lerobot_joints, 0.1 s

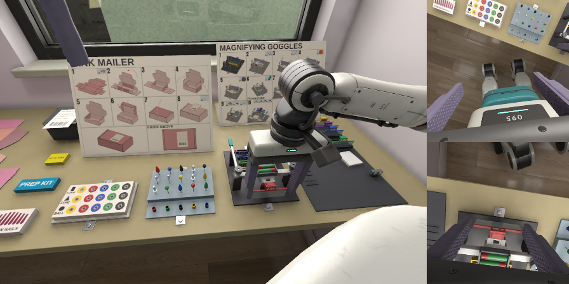R joints 63 80 -52 139 -84 101 87, 289 -303 43, 0 0 -100, 47 88 0, 92. L joints 156 11 -104 75 -27 107 -114, 304 27 386, 0 0 -100, 0 -100 0, 128. Torso joints 220. Base. Head -33 40. Camera 141 -47 414, 64 -42 -64, -55 -84 0
{"right_j1.pos": 63.4, "right_j2.pos": 79.7, "right_j3.pos": -51.5, "right_j4.pos": 139.5, "right_j5.pos": -83.9, "right_j6.pos": 101.5, "right_j7.pos": 86.6, "right_grip.pos": 72, "left_j1.pos": 155.9, "left_j2.pos": 10.9, "left_j3.pos": -104.2, "left_j4.pos": 75.2, "left_j5.pos": -27.3, "left_j6.pos": 107.0, "left_j7.pos": -114.1, "left_grip.pos": 100, "t1.pos": 219.9, "forward.pos": 0.0, "left.pos": 0.0, "turn_left.pos": 0.0, "pan.pos": -33.2, "tilt.pos": 40.1}

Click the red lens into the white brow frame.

{"right_j1.pos": 65.5, "right_j2.pos": 79.0, "right_j3.pos": -50.0, "right_j4.pos": 138.8, "right_j5.pos": -81.2, "right_j6.pos": 103.9, "right_j7.pos": 87.1, "right_grip.pos": 41, "left_j1.pos": 155.9, "left_j2.pos": 10.9, "left_j3.pos": -104.2, "left_j4.pos": 75.2, "left_j5.pos": -27.3, "left_j6.pos": 107.0, "left_j7.pos": -114.1, "left_grip.pos": 100, "t1.pos": 219.9, "forward.pos": 0.0, "left.pos": 0.0, "turn_left.pos": 0.0, "pan.pos": -33.2, "tilt.pos": 40.0}
